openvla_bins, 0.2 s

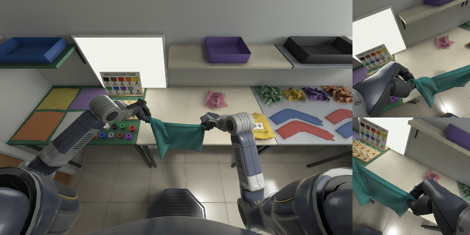R 137 57 643, -26 62 74, 0 -77 64, 0, tips 17 47 121, 21 59 126, 4 55 124, -13 53 122, -28 54 109. L -135 9 616, 34 60 72, 1 77 -64, 0, tips 15 -48 121, 21 -61 126, 4 -59 124, -12 -54 122, -28 -57 109. Base. Head 0 55. Camera 1591, 0 -57 -82

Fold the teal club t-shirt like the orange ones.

127 138 140 128 128 128 0 128 128 128 128 128 128 128 128 128 128 128 128 128 128 128 128 137 141 128 128 128 0 128 128 128 128 128 128 128 128 128 128 128 128 128 128 128 128 128 128 128 128
